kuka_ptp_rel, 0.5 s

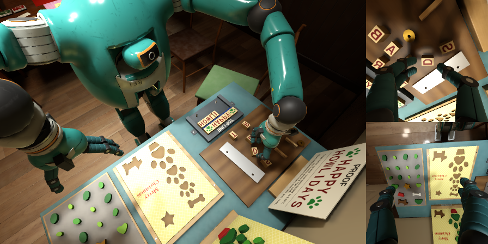R joints 113 90 -91 121 111 -86 -38, 371 -289 265, 0 0 -100, 0 100 0, 126, tips 0 -75 146, 12 74 147, -12 74 147. L joints 93 42 -93 64 -79 72 -1, 578 178 62, -1 0 -100, 76 -65 0, 40, tips 0 29 146, 12 -28 147, -12 -28 147. Torso joints 478. Base. Camera 617 -188 664, -43 32 -85, 63 78 -3

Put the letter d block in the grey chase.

L: PTP_REL {A1 -1.11, A2 -1.57, A3 -0.28, A4 -2.04, A5 -0.26, A6 -0.97, A7 2.33}
L: GRIP(36.7)
L: SET_thumb({thumb_x 0.0, thumb_y -1.1, thumb_z 0.1})
L: SET_index({index_x 0.0, index_y 0.8, index_z 0.0})
L: SET_middle({middle_x 0.0, middle_y 0.4, middle_z -0.2})
